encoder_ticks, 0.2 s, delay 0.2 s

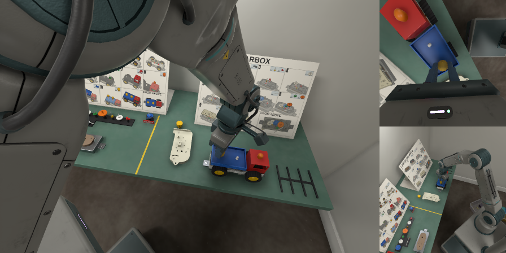R joints 1 34 -1 103 0 43 -96, 571 -15 95, 0 0 -100, -100 -7 0, 24. Torso joints 501. Camera 266 -128 550, 51 42 -75, 67 -74 5
2062,2431,2041,3218,2053,2540,952,24,501

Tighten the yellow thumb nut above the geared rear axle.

1945,2440,1887,3218,2178,2549,1446,18,500
